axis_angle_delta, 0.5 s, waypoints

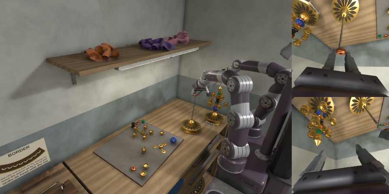R 372 -272 378, 59 -15 -79, 25 97 0, 94. L 449 -104 325, 48 -36 -80, 60 80 0, 31. Base. Camera -61 1011 843, 60 -67 -43, -74 -67 2

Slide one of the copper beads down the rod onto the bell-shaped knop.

right position: 0.0 0.0 0.0
left position: 0.0 -0.8 0.0; rotation: -0.25 -0.33 -0.91 1.3; gripper: 2.1
base: 0.0 0.0 0.0
